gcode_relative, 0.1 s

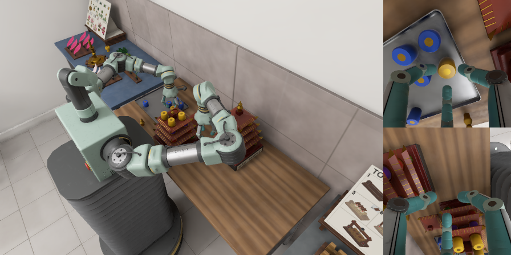R 428 -198 248, 0 0 -100, -71 70 0, 41, tips 0 -29 146, 25 14 147, -25 14 147. L 531 245 61, 0 0 -100, 3 -100 0, 41, tips 0 29 146, 25 -14 146, -25 -14 147. Base. Camera -65 -787 1118, 39 56 -73, 78 -63 -6

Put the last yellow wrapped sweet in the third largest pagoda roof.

T1 G91 G1 X0.0 Y0.0 Z0.0 A0.0 B0.0 C0.0 S41.0
T2 G91 G1 X0.2 Y0.0 Z-6.3 A0.0 B0.0 C0.0 S37.8
T2 M100 (thumb) 0.0 -3.1 0.0
T2 M100 (index) -2.4 2.3 0.1
T2 M100 (middle) 2.9 2.0 0.1
